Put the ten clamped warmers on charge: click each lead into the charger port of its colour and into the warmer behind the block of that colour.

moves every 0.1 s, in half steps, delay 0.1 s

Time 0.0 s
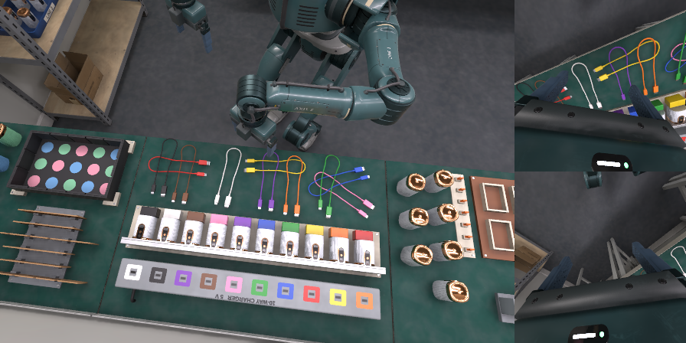C570 R447664417500600500576500434110e414622483 L491679339500600501576500435110e566633341

hold
R500496500 L500496500
R500488500e500488500 L500488500e500488500
R500476500e500474500 L500476500e500474500
R500464500e500462500 L500464500e500462500
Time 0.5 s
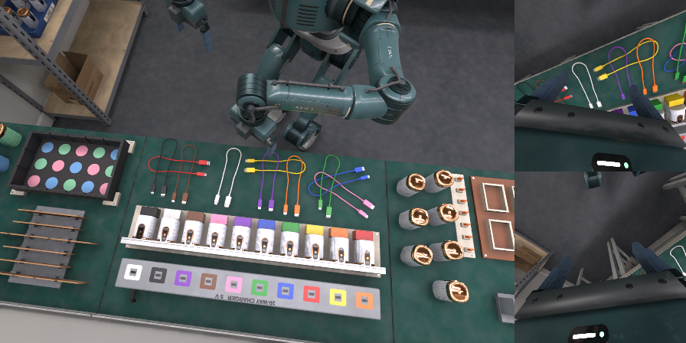C570 R447662417500600500576500434110e414620483 L491676339500600501576500435110e566630341

R500454500e500458500 L500454500e500458500
R500448500e500454498 L500448500e498454500
R500448500e502452500 L500446500e498452500
R500456500e500456500 L500456500e500456500
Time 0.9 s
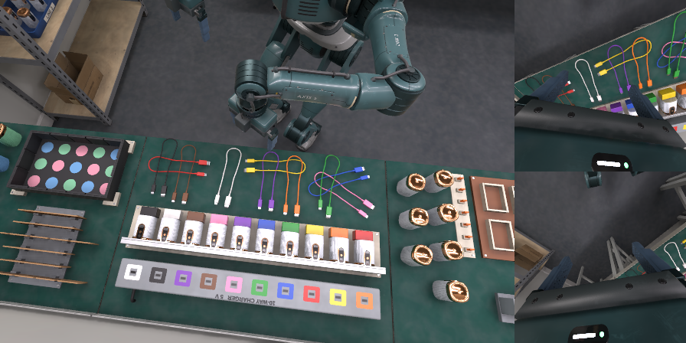C570 R447651417500600500576500435110e415610483 L491665339500600501576500435110e566620341

R500456500e500458500 L500458500e500458500
R500460500e500458500 L500460500e500458500
R500458500e500458500 L500458500e500458500
R500458500e500458500 L500458500e500458500
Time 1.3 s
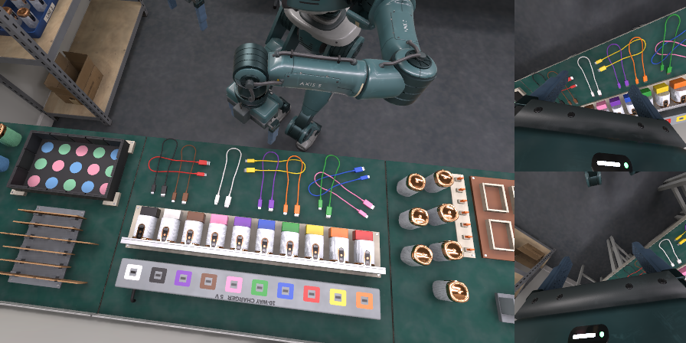C570 R447642417500600500576500435110e415601483 L491656339500600501576500435110e566611341

R500458500e500458500 L500458500e500458500
R500460500e500458500 L500460500e500458500
R500460500e500460500 L500460500e500460500
R500462500e500462500 L500462500e500462500
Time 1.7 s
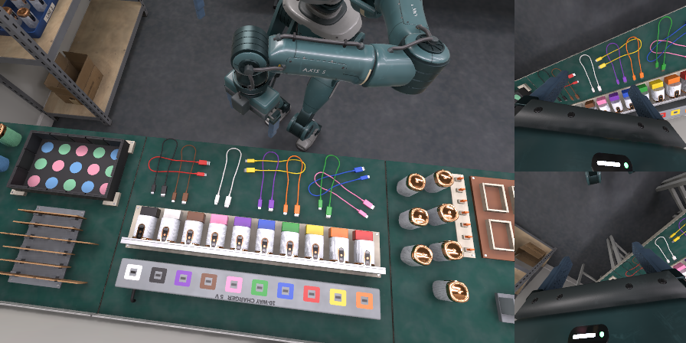C570 R447633417500600500576500435110e415592483 L491647339500600501576500435110e566602341

R500462500e500462500 L500462500e500462500
R500460500e500460500 L500462500e500460500
R500460500e500460500 L500460500e500460500
R500464500e500462500 L500464500e500462500
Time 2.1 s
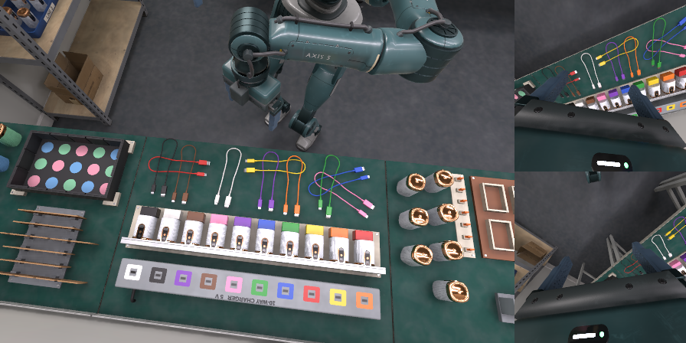C570 R447625417500600500576500434110e415584483 L491639339500600501576500435110e566594341

R500476500e498466500 L500474500e500468498
R500488500 L500488500e502482498
hold
hold
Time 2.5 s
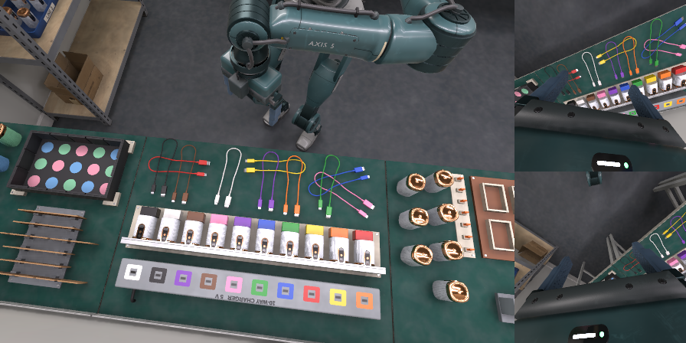C570 R447621417500600500576500434110e414579483 L491636339500600501576500435110e566590341

hold
hold
hold
R502500498
R506502497498500498500
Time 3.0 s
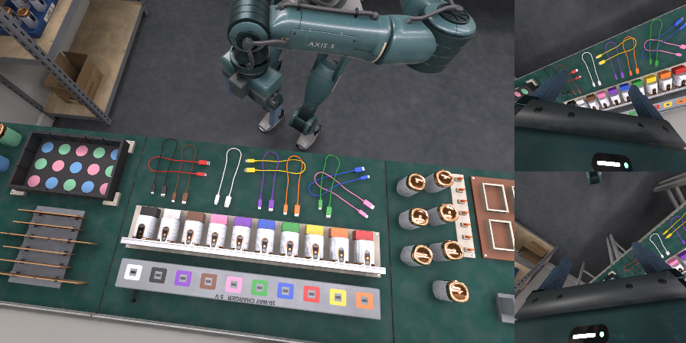C570 R447621417500600500576500434110e414579482 L491635339500600501576500435110e566590341

R513508493497500492500
R521512488495498487500
R530514481492498483500
R541516477488498479500e496514498
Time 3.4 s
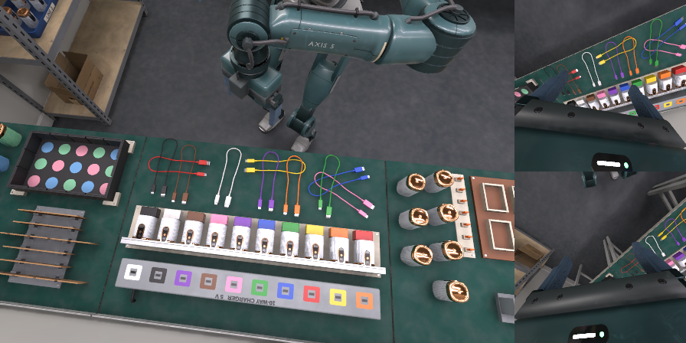C570 R450623415507600498576493435110e414582482 L491635339500600501576500435110e566590341

R549518473487500474500e496516498
R558518472487500470500e494522495
R566516469486502464500e494526495
R570512466482504460500e494532495
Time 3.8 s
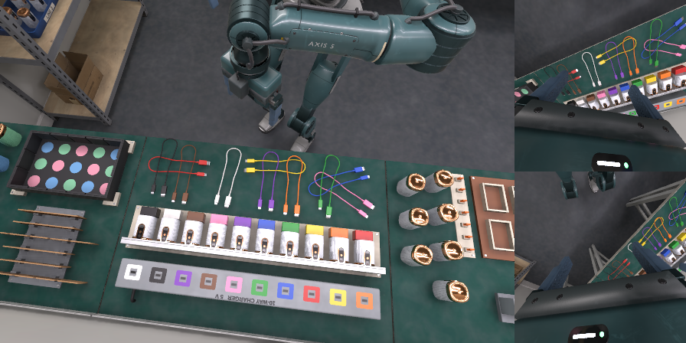C570 R462627409526596489572472437110e413586481 L491635339500600501576500435110e566590341

R575506464481506456500e494534497
R577498463481508452500e494536497
R577490461482512448500e494542497
R573480458482516446500e494546499
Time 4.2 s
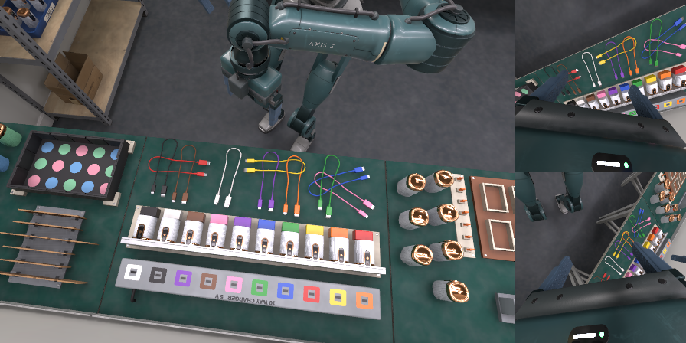C570 R478628401555580475555443439110e411594480 L491635339500600501576500435110e566590341

R568472455482520444500e496548498
R558464454483522440500e498552498
R543458455485528438500e500552502
R528454453487532436500e499552508
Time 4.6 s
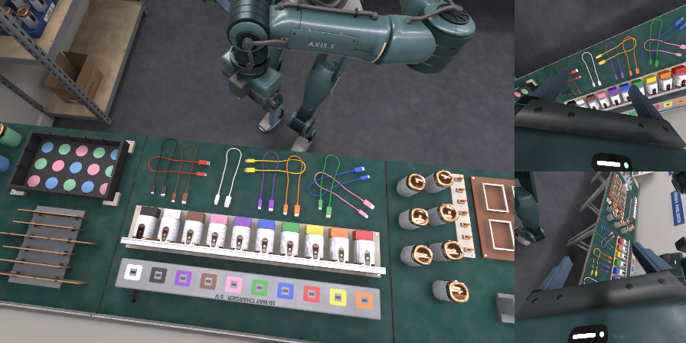C570 R491621391577547457516420442110e411604480 L491635339500600501576500435110e566590341

R511454453489536436500e501552508
R492458451493540439500
R472468448499544439500
R452480446505548438500
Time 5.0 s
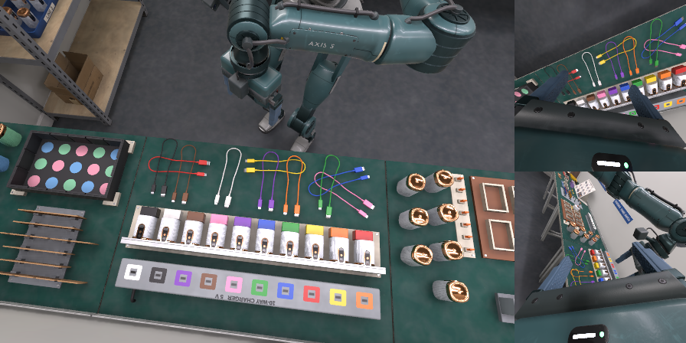C570 R492612381574508434464421450110e412615481 L491635339500600501576500435110e566590341

R436498446511552437500
R421520449517554440500e507540505
R412542456521556444500e510542503
R407562465526556449500e509540505
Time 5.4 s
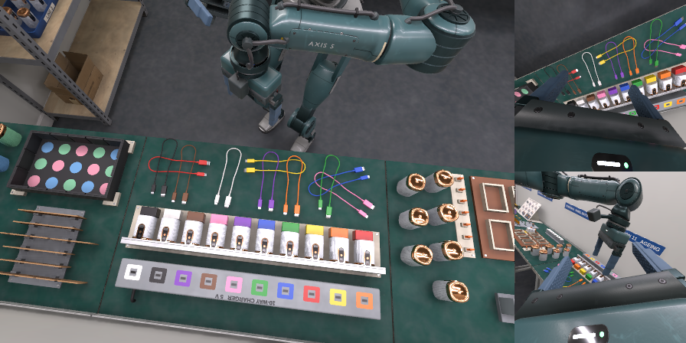C570 R478614370543489410418453467110e413623482 L491635339500600501576500435110e566590341

R408578479528556453500e512538503
R412592492529556457500e510534503
R419602507531554461500e510530503
R425608520534552466500e509528505
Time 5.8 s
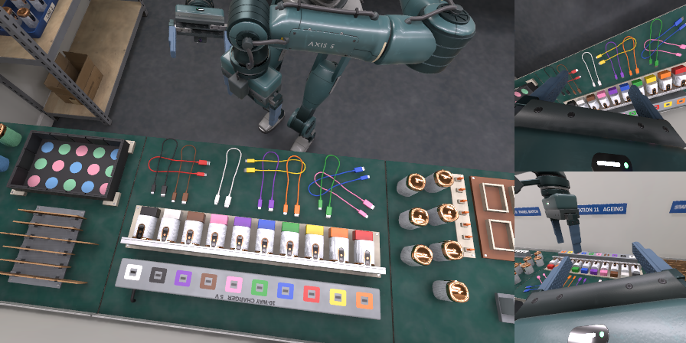C570 R459631366501501400401489499110e415631483 L491635339500600501576500435110e566590341

R434610533533548472500
R445606542533546476500
R454602551535542480500
R464592554532538484500
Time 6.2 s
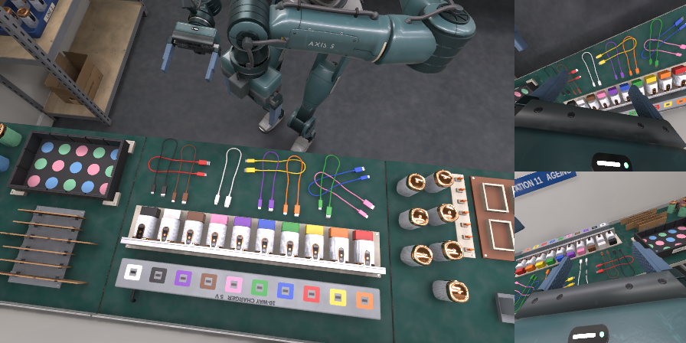C570 R446654373471528409406506532110e418637484 L491635339500600501576500435110e566590341

R471584557530534485500
R479574556528530487500
R486562553525526491500
R491550547523522495500
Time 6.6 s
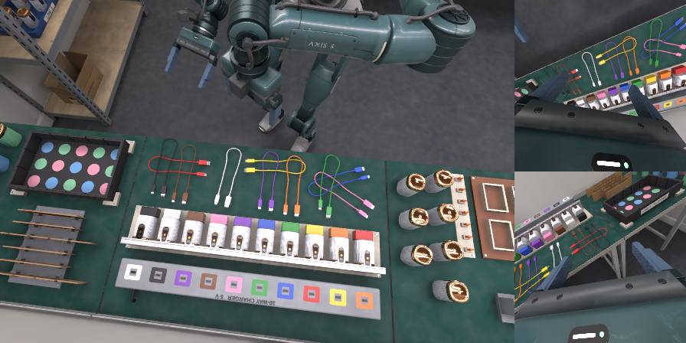C570 R440671385455550426417506555110e420641486 L491635339500600501576500435110e566590341

R493542540519516496500
R494530532515512496500
R495520524510510497500
R499510512
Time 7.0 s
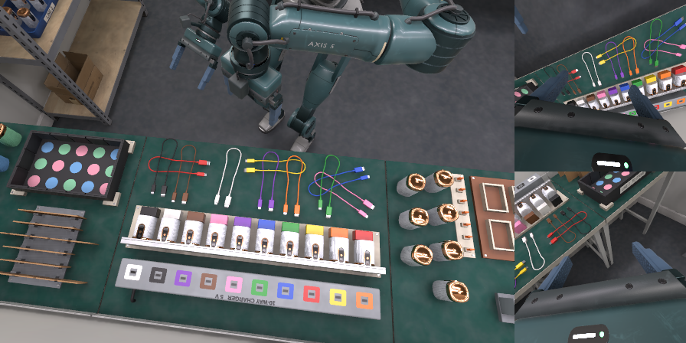C570 R438679393449561439423501564110e421642486 L491635339500600501576500435110e566590341

hold
hold
R498500500
hold
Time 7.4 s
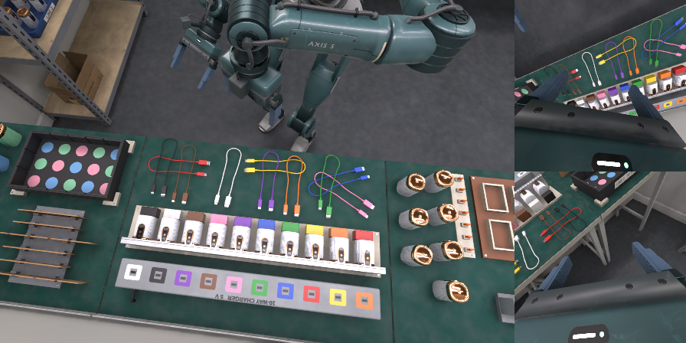C570 R438680394448561440424500565110e421643486 L491635339500600501576500435110e566590341

R500500500 L500506498498506500500
L498514496496512498500
L499524494492520497500
L499532494490530497500
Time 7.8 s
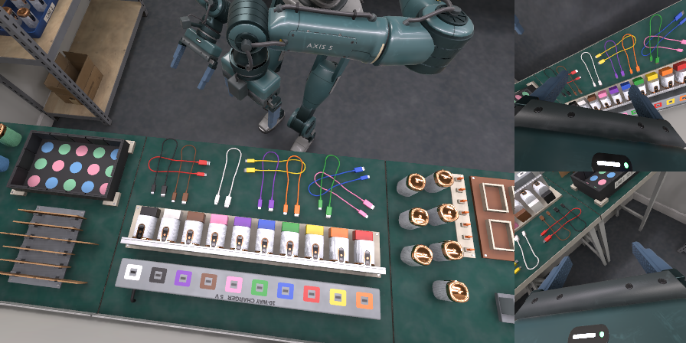C570 R438680394448561440424500565110e421643486 L491638338501600497570498428110e565591340

L499540492487540494500e492524497
L497548490485546492500e490532497
L497554492483554490500e492536497
L495556493481562490500e494540497
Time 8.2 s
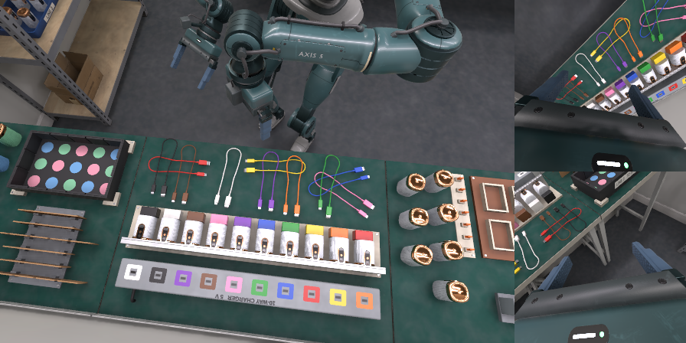C570 R438680394448561440424500565110e421643486 L491648336503599486542486410110e564597340

L493558495481568488500e490542499
Re498500500 L490562497480574486500e492542501
L490562501478580481500e494544501
L487560507476584481500e494550503
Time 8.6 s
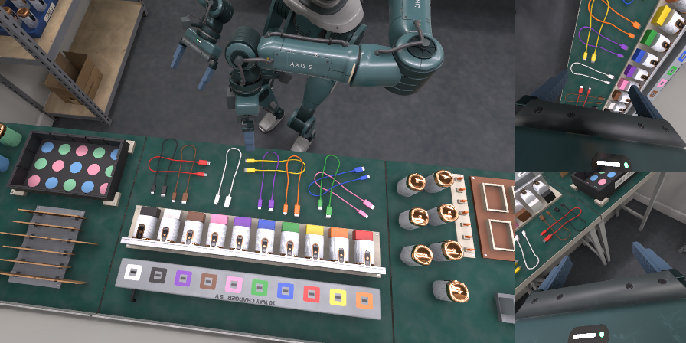C570 R438680394448561440424500565110e421643486 L489661336501595470488470405110e562606340

L483558510476586479500e493554505
L480554516474586477500e495556507
L479550522472588477500e497558510
L479542528472588477500e501552510
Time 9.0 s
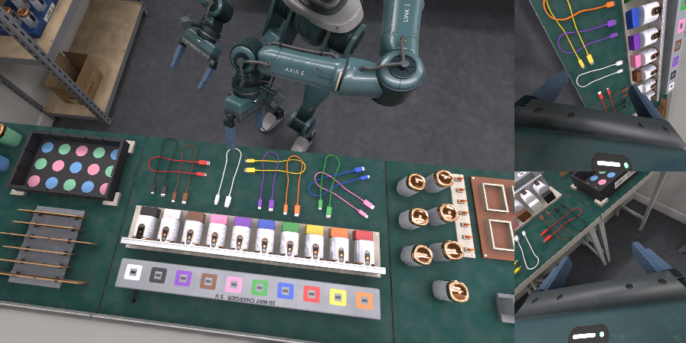C570 R438680394448561440424500565110e421642486 L485672339491588454431462439110e561618341

L478538534472584477500e503554512
L478532538470580476500e502554514
L477526542468576478500e502548514
L477520544468572480500e504544515
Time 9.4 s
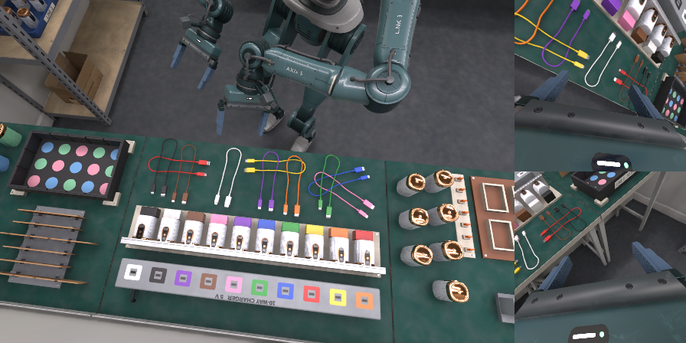C570 R438680394448561440424500565110e421642486 L480679347475580446405469498110e562628344

L479514544470566482500e506544517
L483508542472558485500e508542517
L485506541471552487500e506536515
L487502539473544489500e506532515
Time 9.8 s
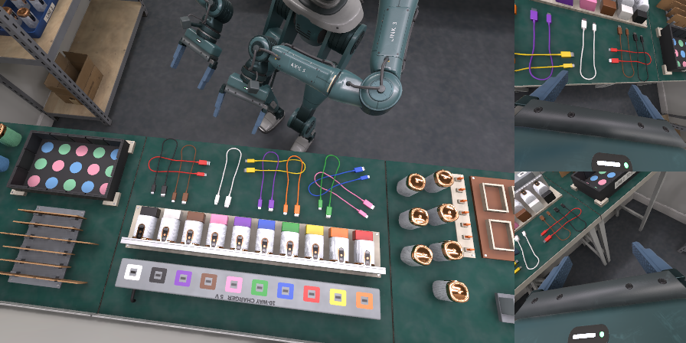C570 R438680394448561440424500565110e421642486 L476681356459572444412484545110e563637348

L490500533477538491500e507526513
L493498527481530492500e507522511
L495500522485522494500e505518509
L494498515488516497500e503512506
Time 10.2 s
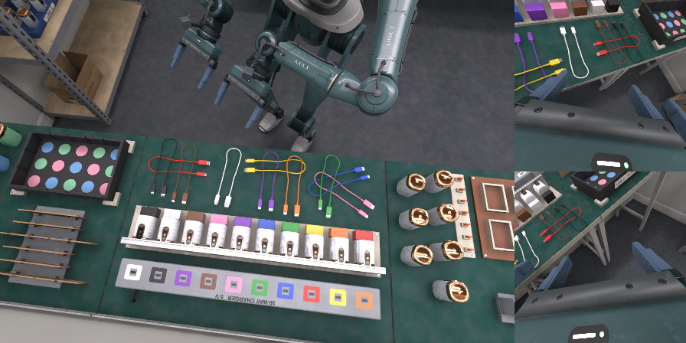C570 R438680394448561440424500565110e421642486 L475681362450566444424497565110e564642350

L497500510492510497500e502506504
hold
hold
L500500500
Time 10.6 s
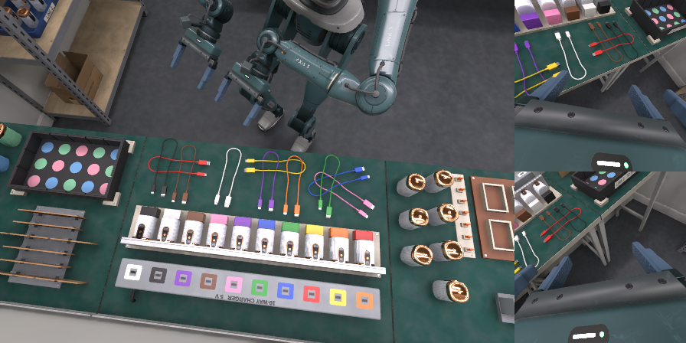C570 R438680394448561440424500565110e421642486 L474681363448564444427501568110e564643351

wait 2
B504498504
B512493513
B521488523
B530483532
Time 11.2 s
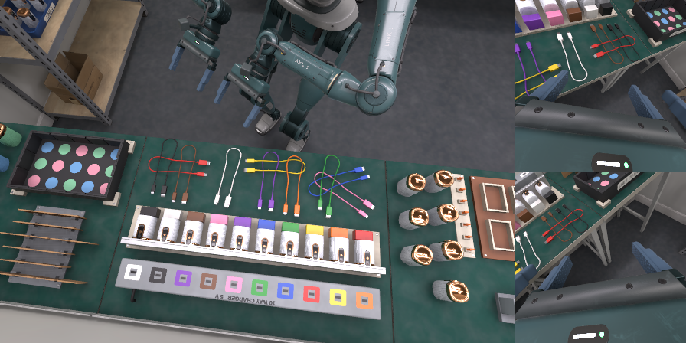C570 R436680389451561438422500563110e415642480 L473681360450564442425500566110e563643350

B538478540
B546474548
B552472555
B556470559
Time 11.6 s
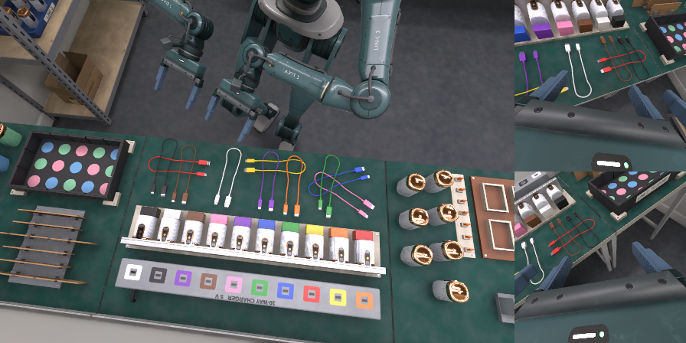C570 R427680368459561432414500551110e394642455 L468681344458564436416500555110e559643346

B559469562
B561468564
B561468565
B559469563
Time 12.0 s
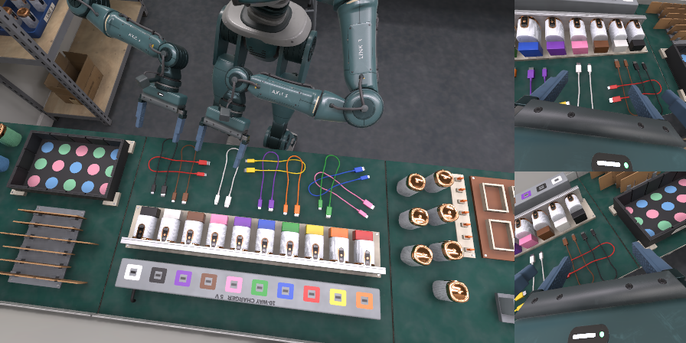C570 R420680337473561426406500534110e372642417 L465681321471564429408500538110e554643341

B556470560
B552472556
B547475550
B540478542
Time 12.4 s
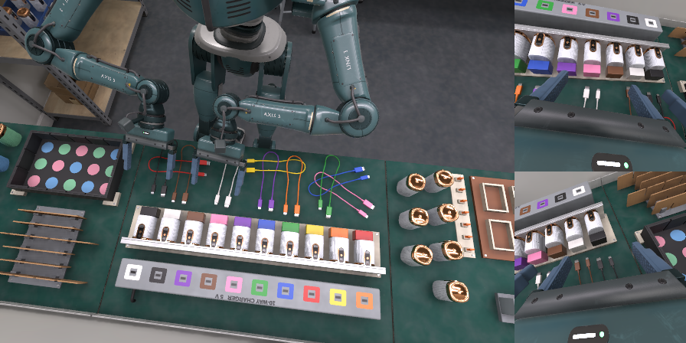C570 R420680309486561422402500518110e358642379 L466681300483564425402500522110e550643335

B532482534
B523487525
B514492515
hold
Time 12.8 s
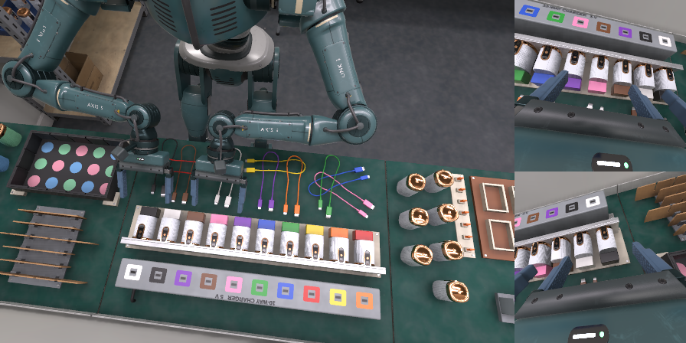C570 R421680295492561422401500510110e354642361 L468681291489564424401500514110e549643332

hold
L501502508500500500460 B500500500
R500502504 L500514538500502500460
R497508508 L495530576500504500460
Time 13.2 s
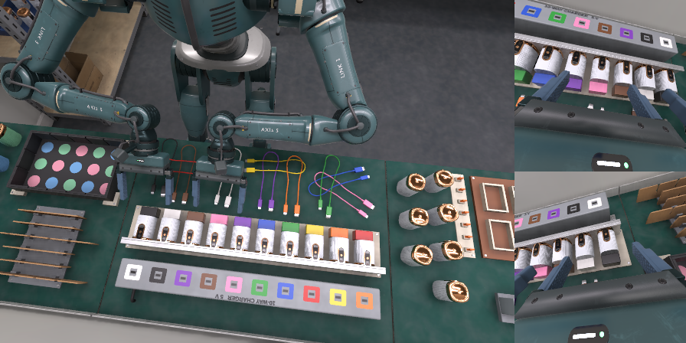C570 R421680295492561421401500510110e354642361 L468682294489565424401500515097e549644333

R496512520 L494546606500508502460
R497516526500500498500 L493554614500510502460
R495518528 L497550578500508502460
R495520530 L498536534500504502460
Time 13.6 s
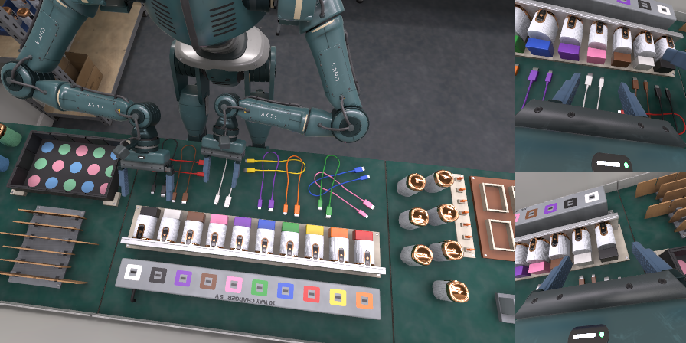C570 R420684300493562421401501510110e352644364 L467692314484564425402499520061e549652339

R495520530498498498500 L499524506500502500465
R495518528 L500516500
R496514520
R496510514 L500502500
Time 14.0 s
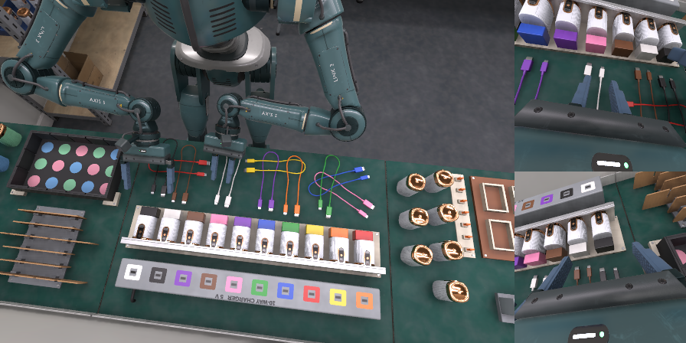C570 R419687306494561421400502509110e350645368 L467695315483564425402499521026e549653340

R499504506
hold
hold
L495508487500500500497
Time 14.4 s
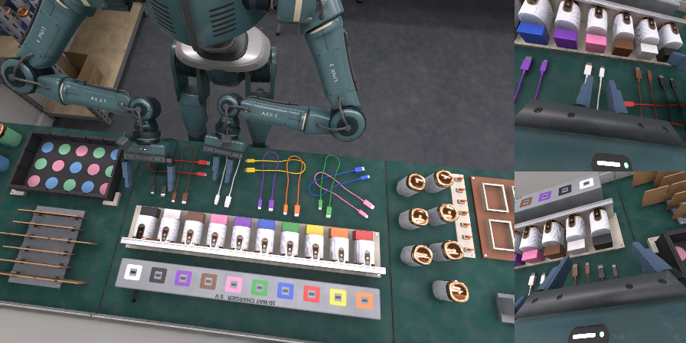C570 R419688307494561421400502509110e350645368 L467695315483564425402499521026e549653340

L491520473500498500500
L487530458
L485536452502498500500
L488534462
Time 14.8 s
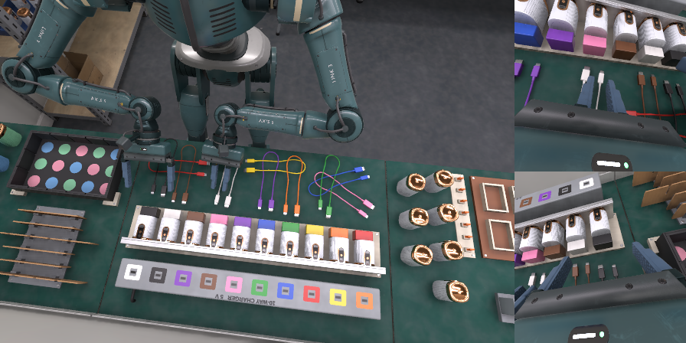C570 R419688306494561421400502509110e350645368 L464701308484564425402499520023e547653339

L492528479
L499522492
L500514498
hold
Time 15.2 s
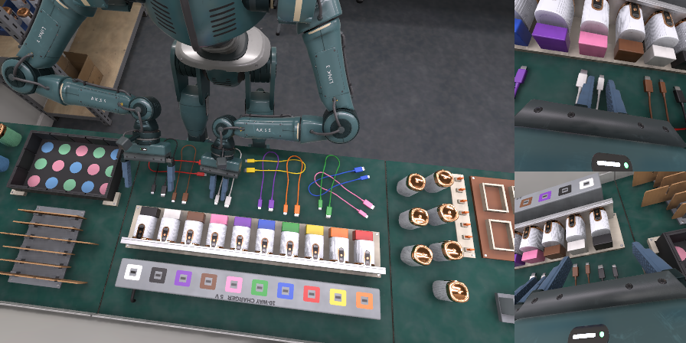C570 R419688306494561421400502509110e350645368 L463706305484565425402499520022e545654339

hold
R500502500500500500490 L500504500500500500477
hold
R500500500
hold
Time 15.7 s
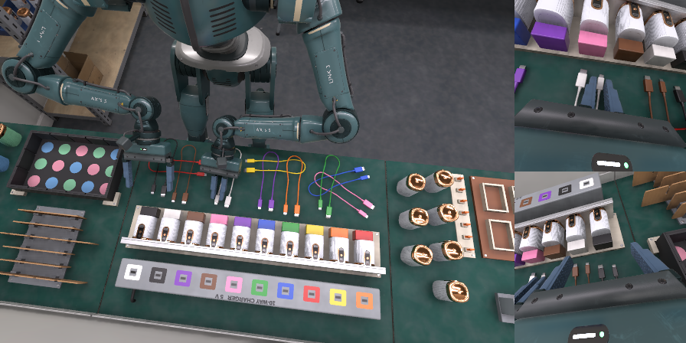C570 R419688307494561421400502509100e350645368 L463706305484564425402499520011e545654339

hold
hold
L502494500
R500498502 L502478500
R501494508 L502450496500496500500
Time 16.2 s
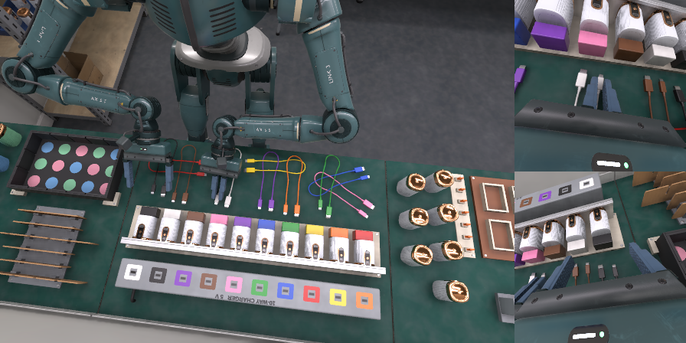C570 R419688307494561421400502509100e350645368 L463705305484564425402499520011e546654339

R501490512 L503420494500494500500
R501490512 L507398489500488500500
R501490512 L515384478500480500500
R502490514 L519378474500476500500
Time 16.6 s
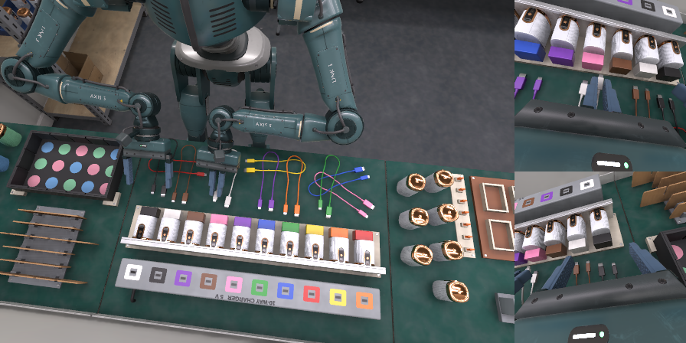C570 R419686309494561421400502509100e350645369 L465687303489565424401498513011e545649334

R502490514 L521376472498474500500
R501490512 L519388476498476500500
R499492510 L514412480500480498500
R501494508 L510430483500484498500e475464471
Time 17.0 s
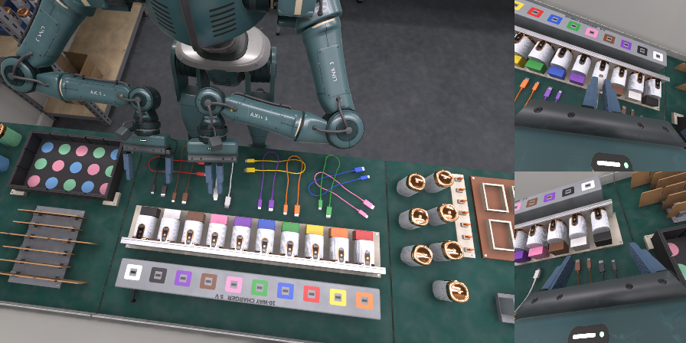C570 R419684312494561421400502509100e349645369 L469663297502564424400498496011e540642328

R501494506 L510438485498484500500e487428458
R501494508 L514430483498484500500e494372445
R501494510502502500500 L518418480500480500500e500342448
R501492510 L519408478502478500500e494350467
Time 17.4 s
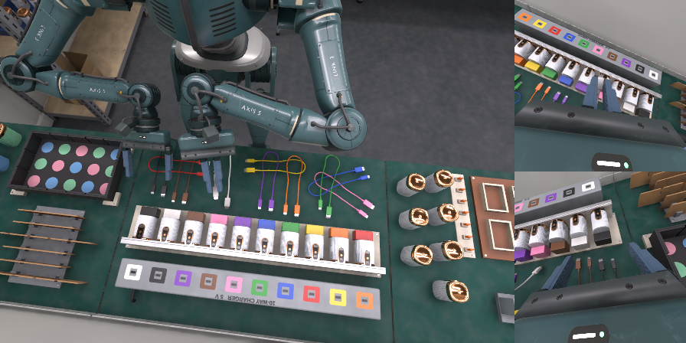C570 R420682313494561421400502509100e349645369 L471648294511564424401499485011e538619318

R509492509 L519398478500478500500
R519492508 L519388478500478500500e494364499
R548500504 L514396483500482500500e495370509
R577506495 L509410491500488502500e500392518
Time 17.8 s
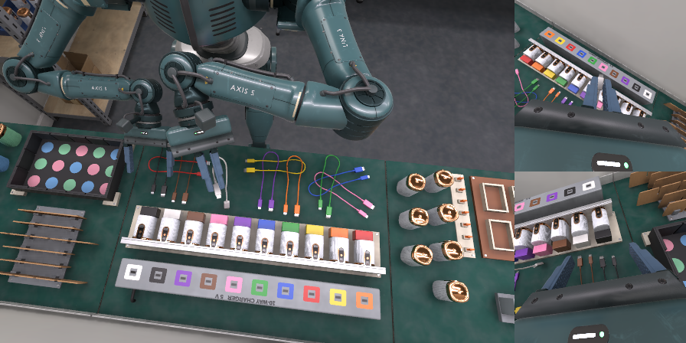C570 R423681315493562422401502510100e354648366 L475626289523564427405499469011e536591317

R600512491 L504426496e501412522
R612514491 L504436498500498500500e503422525
R616516489 L502450500e501440522
R616516489 L500468500e502462516
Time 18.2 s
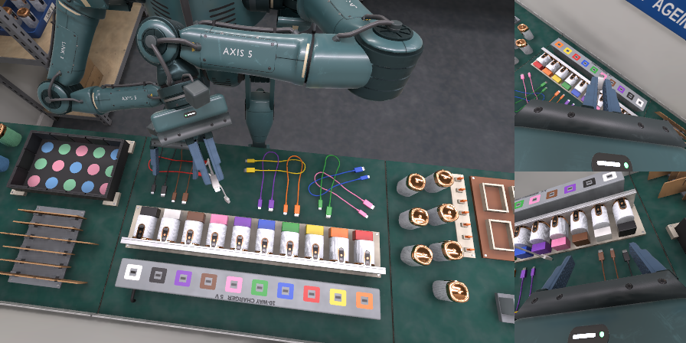C570 R444684313493562422401502510100e376658356 L476611288526564427406499465011e537574322

R614516489 L500484500e501482508
R610514489
R587510492498498498500
R559508495
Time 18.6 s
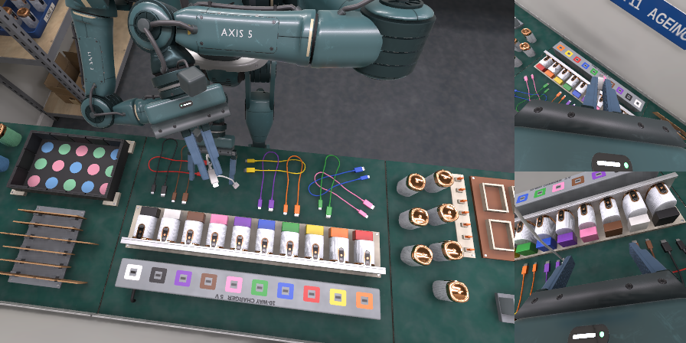C570 R468687311493562422401502510100e399661352 L476608288526564428406499466011e537572323

R530504497 L498500500
hold
hold
hold
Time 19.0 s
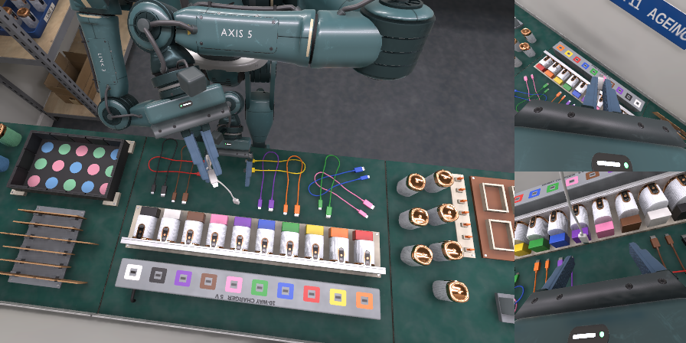C570 R473688310494561421401502510100e402662352 L476608288526564427406499466011e537572323

hold
hold
hold
hold
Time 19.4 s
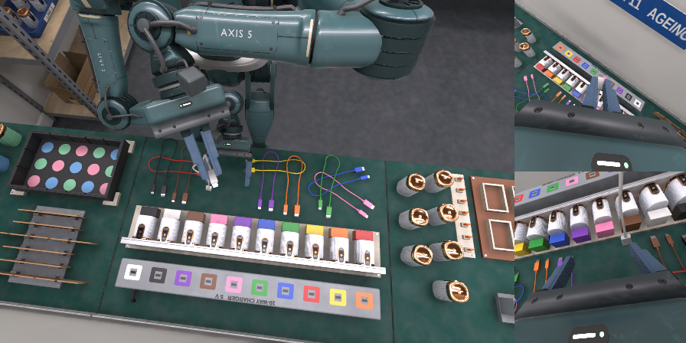C570 R473688310494561421400502510100e402662352 L476608288526564427406499466011e537572323

hold
hold
hold
hold
